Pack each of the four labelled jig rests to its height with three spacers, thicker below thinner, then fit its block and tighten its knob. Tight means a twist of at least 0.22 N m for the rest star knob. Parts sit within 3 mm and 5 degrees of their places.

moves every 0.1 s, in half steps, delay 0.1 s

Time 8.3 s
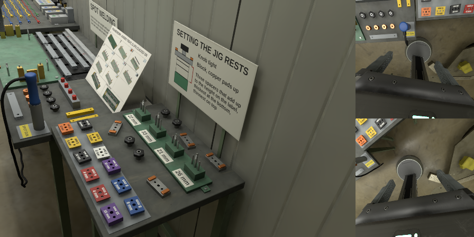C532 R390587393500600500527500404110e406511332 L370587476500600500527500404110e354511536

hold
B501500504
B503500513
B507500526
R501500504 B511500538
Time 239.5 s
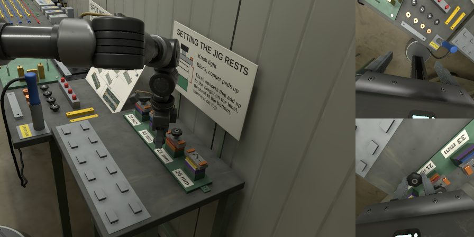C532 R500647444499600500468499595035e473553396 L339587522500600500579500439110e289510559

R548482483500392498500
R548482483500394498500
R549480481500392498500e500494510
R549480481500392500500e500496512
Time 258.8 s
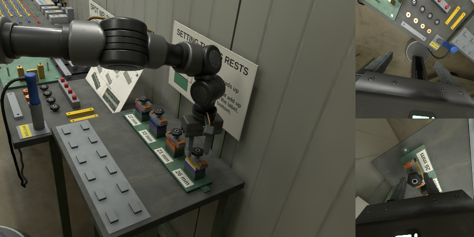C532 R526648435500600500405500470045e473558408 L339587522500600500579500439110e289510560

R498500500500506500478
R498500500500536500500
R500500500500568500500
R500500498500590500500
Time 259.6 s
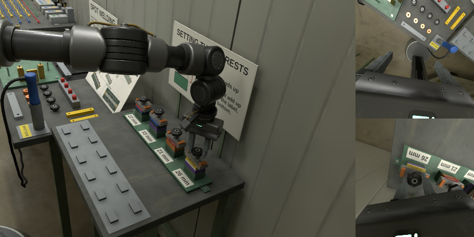C532 R526648435500600500421500562034e473563408 L339587522500600500579500439110e289510560

R498500500500608500500
R498500500500608500500e502498500
R498500500500610500500
R498500502500608500500e500502498
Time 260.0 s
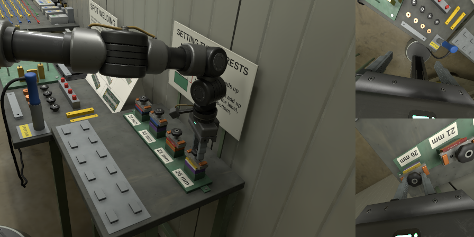C532 R526648434500600500493500600034e473563408 L339587522500600500579500439110e290509560

R498500502500608500500e500498498
R498500502500608502500
R498500502500610502500e501498504
R498500502500608500500
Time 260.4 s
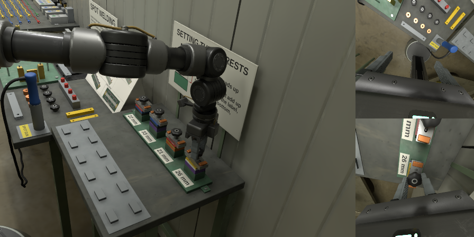C532 R526648434500600500569500572034e473563408 L339587522500600500579500439110e289510560

R498500502500606500500e500496502
R498500502500596502500
R499500504500582502500e499498506
R499500504500570500500
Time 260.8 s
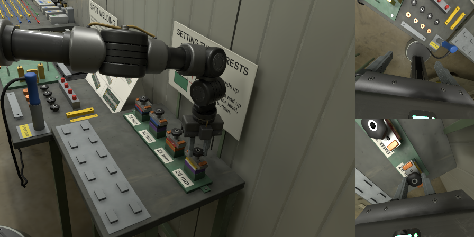C532 R526648434500600500600500505034e473563407 L339587522500600500579500439110e290510560

R499500504500560500500
R499500504500556502500e500498508
R500500502500556500500 Le505496503
R501500504500556500500
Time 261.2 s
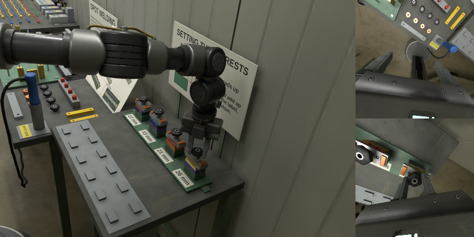C532 R525648434500600500589500455034e473563407 L338586522500600500579500439110e289510559

R501500504500556500500
R502500502500556500500e501500504
R502500502500556500500
R500500500500494500500
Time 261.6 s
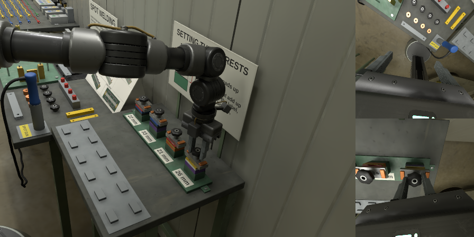C532 R525648434500600500567500426034e473563408 L338587522500600500579500439110e289510560

R500500500500470500500
hold
hold
hold
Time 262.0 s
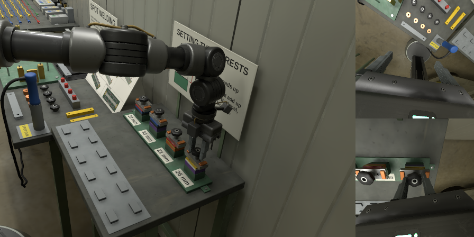C532 R525648434500600500572500431034e473562407 L339587522500600500579500439110e289510560

R500500502500514500500
R500500502500526500500
R500500502500522500500
hold
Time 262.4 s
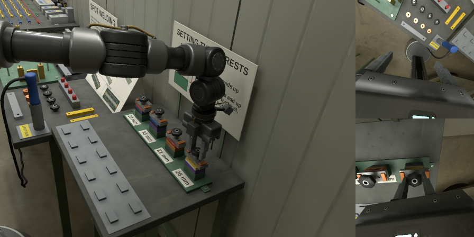C532 R525648434500600499564500424034e473563407 L339587522500600500579500439110e289510560

hold
R500500500502504500514
R500500500502504500511
hold
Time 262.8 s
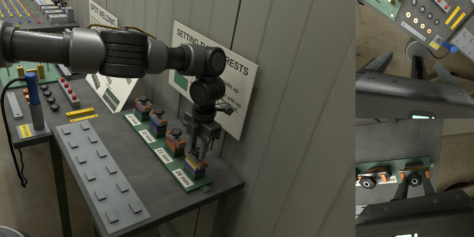C532 R525648434500600500563500423045e473563407 L339587522500600500579500439110e289510560

hold
R500498500
R500484500
R498466500e500474492
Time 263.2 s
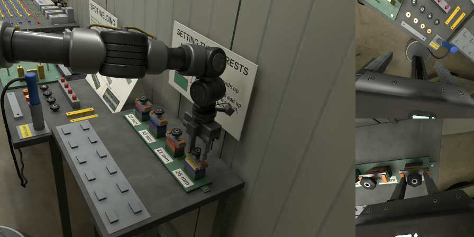C532 R526647434500600500563500422045e473562407 L339587522500600500579500439110e289510560

R484446491e500452461
R466432479498500500540e497444434 L498500500
R448438465500500500540e491446412
R435450458500500500540e485460401
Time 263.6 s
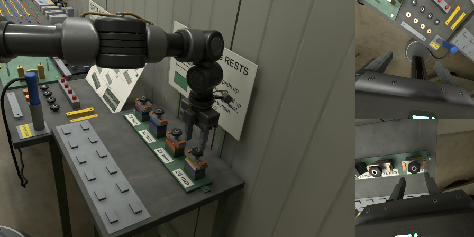C532 R519634430501600500563500422063e473551393 L339587522500600500579500439110e290510560

R426462452500500502540e480474400
R424468454500500502532e478488408
R424472454e474490415
R430472455e472480427
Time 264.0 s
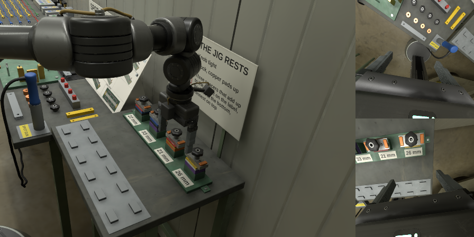C532 R503627420501600500563500422110e468547372 L339587522500600500579500439110e289510560

R444480466e476482446
R462486478e484486468
R482494488e493492486
hold
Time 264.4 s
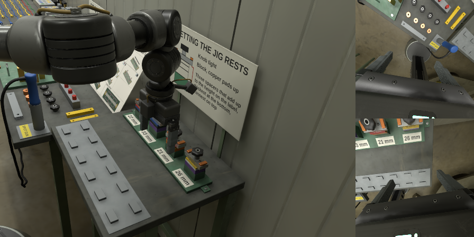C532 R494624415500600500563500422110e464545364 L338587522500600500579500439110e289510560

hold
hold
hold
hold
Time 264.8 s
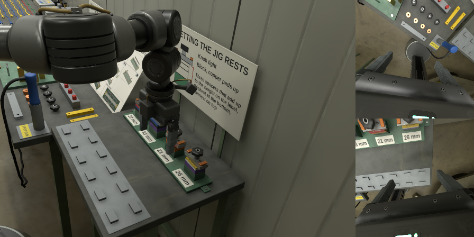C532 R494624415500600500563500422110e464544364 L339587522500600500579500439110e289510560

hold
hold
hold
hold
hold
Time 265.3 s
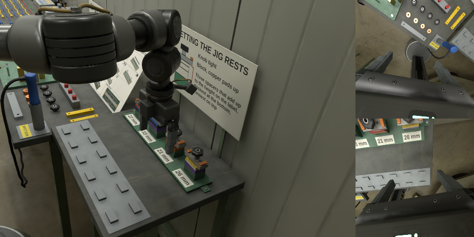C532 R494624415500600500563500422110e464544364 L339587522500600500579500439110e289510560

hold
hold
hold
hold
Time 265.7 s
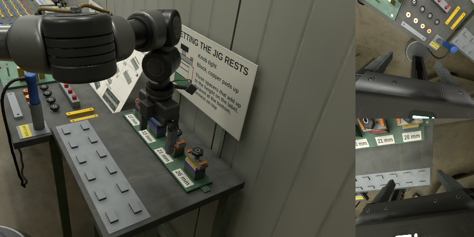C532 R494624415500600500563500422110e464544364 L339587522500600500579500439110e289510560

hold
hold
hold
hold
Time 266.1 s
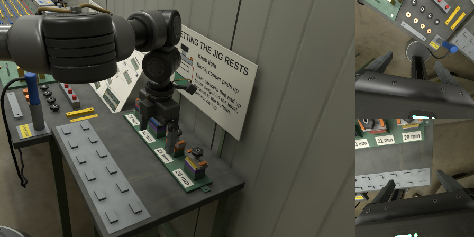C532 R494624415500600500563500422110e464544364 L339587522500600500579500439110e289510560

done
